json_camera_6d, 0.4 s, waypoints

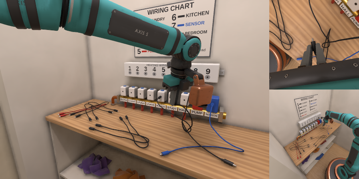R 165 51 606, -2 87 49, 90 -20 38, 11. Camera 366, -2 -97 -25
{"arm": {"position": [0.165, 0.051, 0.606], "rotation": [-0.431, -0.449, 0.783, 0.902, -0.196, 0.384], "gripper": 0.011}}

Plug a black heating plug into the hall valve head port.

{"arm": {"position": [0.214, 0.052, 0.688], "rotation": [0.313, -0.637, 0.705, 0.930, 0.054, -0.364], "gripper": 0.000}}
